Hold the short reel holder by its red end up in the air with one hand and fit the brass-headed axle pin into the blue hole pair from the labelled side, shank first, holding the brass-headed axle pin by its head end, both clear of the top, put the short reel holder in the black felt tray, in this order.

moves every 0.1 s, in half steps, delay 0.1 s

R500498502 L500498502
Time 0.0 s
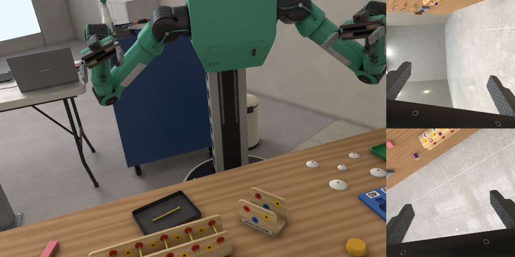C528 R425577485522529407593467512110e391634590 L598573479432516428569479430110e666631576

R502500500500498502500 L498500500500500498500
R504504498500496504496 L496504498500502494500
R509510491500492506500 L491510493499504490500
R515514485503488510496 L485518487501504484500
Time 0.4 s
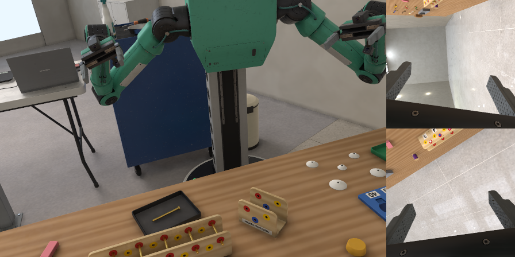C528 R425578484524529407594469514106e391633590 L597574479432518429567477430110e666630575

R521520480503482514500 L477524482502506476500
R526528476503476518495 L472530478502508470500
R528532472505474520500 L472532474502510468500
R530532470506474522496 L470534472501510466500
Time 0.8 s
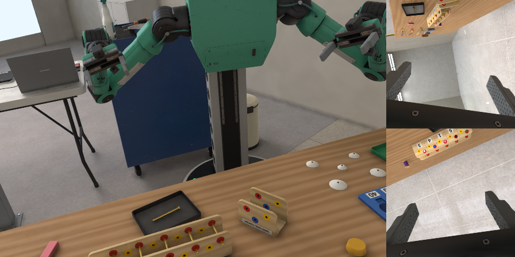C528 R431584477535537414593481530097e386628588 L591582473433534434556464425110e668624566

R530532470506474522500 L468534472501510466500
R528532470506472522495 L470534474501510466500
R530532470504472522500 L472534472501510466500
R530532470504472522496 L472534472501510466500
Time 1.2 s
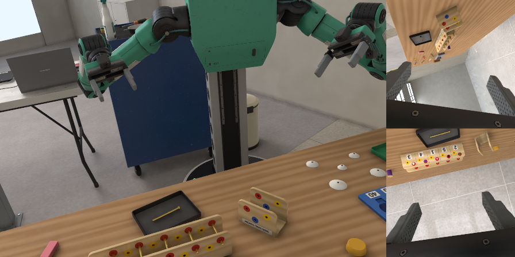C528 R437591470544546423588494547088e381620583 L585589467439550439540453421110e667619556

R528532472506474522500e465432462 L472534474501510466500
R528532472506474522495 L472532474501510464500
R530532472506472522500 L472532472501510464500
R530532472506472522496 L472532472501510466500
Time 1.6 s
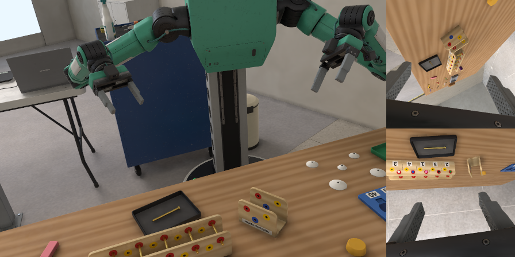C528 R444599463550557435577506564079e374606575 L578597460450566444520446418110e662615543

R526530474503474520500 L476530474502508470500
R518526479503478516500 L480524477502506472500
R517524481503480516495 L481524481500508474500
R520526476503478518500 L476526478500508472500
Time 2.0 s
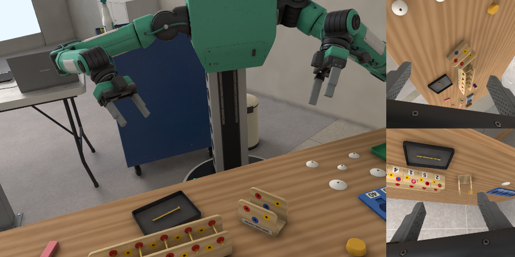C528 R449606457552567447562513577070e369587564 L572604454464577448501445417110e656610531

R526530472503476520495 L476530474502508468500
R528532470504474522500 L474530470501510466500
R528530470506472522496 L474530472501510466500
R528530470506472522500 L476528472501510466500
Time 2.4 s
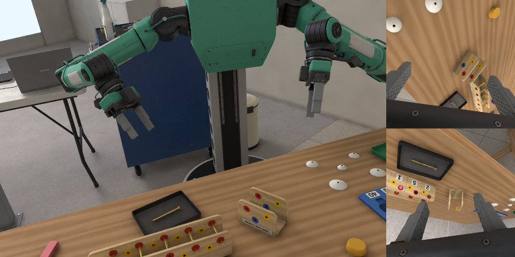C528 R455615449550578462540519590061e379602544 L565612446483586452479449417110e645605519

R526530470504474524495 L476528472501510466500e449482458
R526530472504474524500 L476528472501510466500e445484460
R524530470506474522496 L476528472501510466500
R524532470506472522500 L474528472499510466500
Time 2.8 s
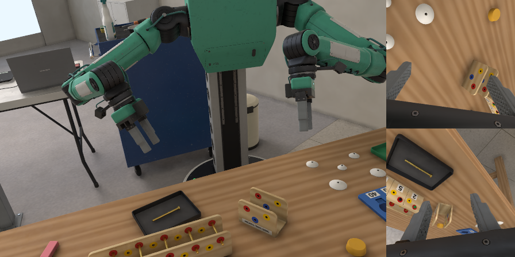C528 R460621443543586473520520596052e387606533 L561618440500589454461457418110e637602512

R524532470504474522495 L474528472499510466500e447468464
R524530470504474522500 L474526472501510466500e447458464
R524528468504474522496 L474524470501510466500e447448466
R524528468504474522500 L476526470501510466500e438458469
